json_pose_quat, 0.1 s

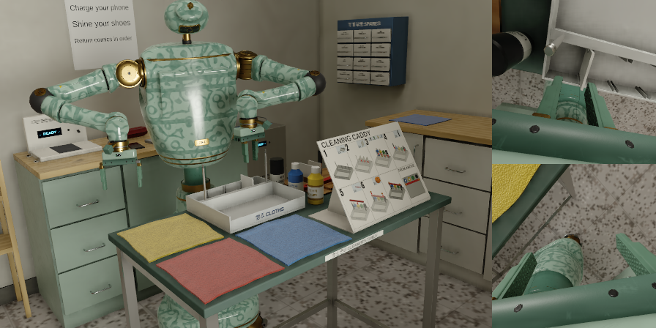R 273 -333 114, 16 -4 -99, -29 -96 -1, 110. L 314 136 151, 2 0 -100, 27 -96 0, 32. Base. Camera 1879 -486 610, -90 35 -27, 37 93 -5
{"right": {"position": [0.273, -0.333, 0.114], "rotation": [0.009, 0.986, -0.145, 0.082], "gripper": 0.110}, "left": {"position": [0.314, 0.136, 0.151], "rotation": [0.000, -0.991, -0.137, -0.010], "gripper": 0.032}, "base": [0.000, 0.000, 0.000]}

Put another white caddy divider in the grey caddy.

{"right": {"rotation": [0.010, 0.986, -0.145, 0.083]}, "left": {"position": [0.301, 0.182, 0.155], "rotation": [0.002, -0.991, -0.137, -0.007]}}
